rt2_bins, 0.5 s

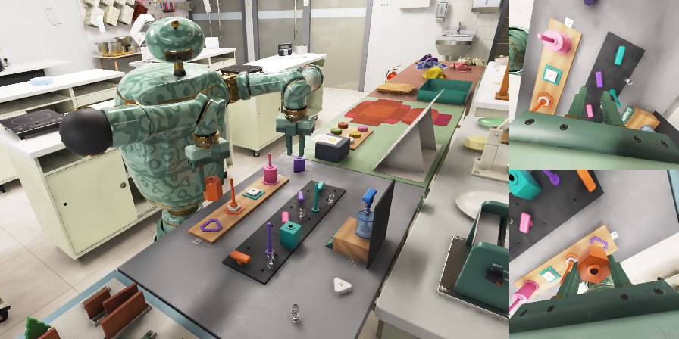R 342 -154 169, 0 -1 -100, -34 -94 1, 47. L 459 119 184, -2 7 -100, 98 18 -1, 28. Base. Camera 917 -719 616, -53 71 -46, 82 58 -5

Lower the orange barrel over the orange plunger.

0 116 200 143 128 127 95 165 192 104 97 118 126 152 190 128 128 128
